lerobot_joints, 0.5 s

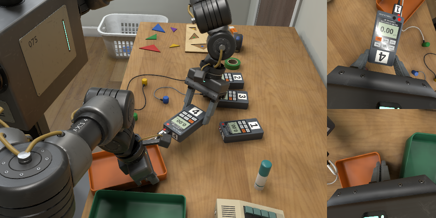R joints 100 34 -105 132 -68 -20 -26, 465 -168 25, 32 19 -93, 52 -85 0, 2. L joints 110 12 -113 86 -54 35 -127, 535 27 94, -18 -32 -93, -87 49 0, 65. Torso joints 589. Camera 620 -625 686, -20 72 -66, 96 27 0
{"right_j1.pos": 100.3, "right_j2.pos": 34.4, "right_j3.pos": -105.0, "right_j4.pos": 132.2, "right_j5.pos": -68.1, "right_j6.pos": -19.5, "right_j7.pos": -26.4, "right_grip.pos": 2, "left_j1.pos": 109.8, "left_j2.pos": 11.7, "left_j3.pos": -112.7, "left_j4.pos": 86.3, "left_j5.pos": -54.3, "left_j6.pos": 35.0, "left_j7.pos": -126.8, "left_grip.pos": 59, "t1.pos": 588.8}

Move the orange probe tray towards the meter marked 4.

{"right_j1.pos": 99.4, "right_j2.pos": 30.5, "right_j3.pos": -103.7, "right_j4.pos": 126.8, "right_j5.pos": -67.2, "right_j6.pos": -17.9, "right_j7.pos": -30.6, "right_grip.pos": 0, "left_j1.pos": 111.8, "left_j2.pos": 3.8, "left_j3.pos": -120.6, "left_j4.pos": 75.4, "left_j5.pos": -53.5, "left_j6.pos": 47.5, "left_j7.pos": -147.0, "left_grip.pos": 50, "t1.pos": 588.8}
